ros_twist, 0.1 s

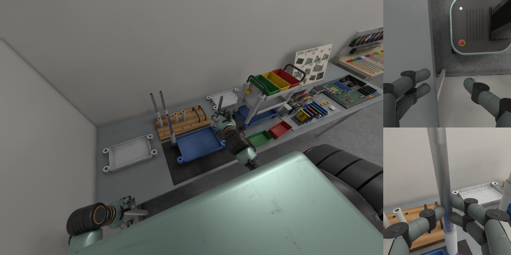R 488 -338 236, 93 -24 -28, -26 -97 -3, 5, tips 0 -12 145, 12 12 146, -12 10 146. L 235 219 63, 4 -16 -99, -99 10 -5, 46, tips 0 32 146, 12 -31 147, -12 -31 147. Base. Head -22 55. Camera 117 -27 755, 53 -21 -82, -37 -93 0

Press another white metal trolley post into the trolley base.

right_twist: {linear: {x: -0.008, y: 0.016, z: 0.011}, angular: {x: 0.00, y: 0.00, z: 0.00}}
right_gripper: {position: 0.000}
right_thumb: {thumb_x: 0.000, thumb_y: 0.000, thumb_z: 0.000}
right_index: {index_x: 0.000, index_y: 0.000, index_z: 0.000}
right_middle: {middle_x: 0.000, middle_y: 0.000, middle_z: 0.000}
left_twist: {linear: {x: 0.000, y: 0.000, z: 0.000}, angular: {x: 0.00, y: 0.00, z: 0.00}}
left_gripper: {position: 0.045}
left_thumb: {thumb_x: 0.000, thumb_y: 0.000, thumb_z: 0.000}
left_index: {index_x: 0.000, index_y: 0.000, index_z: 0.000}
left_middle: {middle_x: 0.000, middle_y: 0.000, middle_z: 0.000}
cmd_vel: {linear: {x: 0.000, y: 0.000}, angular: {z: 0.00}}
head: {pan: 0.00, tilt: 0.00}
